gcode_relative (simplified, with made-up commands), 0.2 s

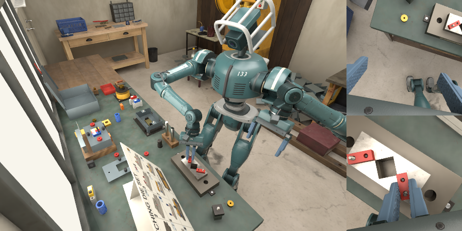R 487 29 65, 31 18 -93, 50 -87 0, 15. L 384 294 252, 30 -6 -95, -19 -98 0, 110. Base. Camera 982 382 788, -58 -54 -61, -66 75 -3

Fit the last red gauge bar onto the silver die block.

T1 G91 G1 X0.0 Y-0.1 Z-2.4 A0.0 B0.0 C0.0 S0.1
